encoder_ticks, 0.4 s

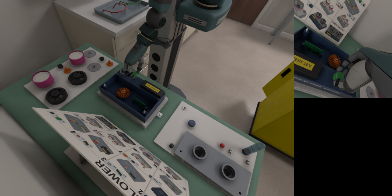R joints 106 36 134 -27 0, -44 -430 102, 0 0 -100, -27 -96 0, 18, tips 15 28 124, 24 61 126, 6 63 125. Torso joints 738. Base. Camera 244 -793 563, -29 50 -81, 82 57 6
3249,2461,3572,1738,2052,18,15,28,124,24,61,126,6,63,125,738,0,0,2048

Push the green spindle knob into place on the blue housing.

3251,2471,3570,1729,2049,4,15,39,122,23,55,124,6,59,123,738,0,0,2048
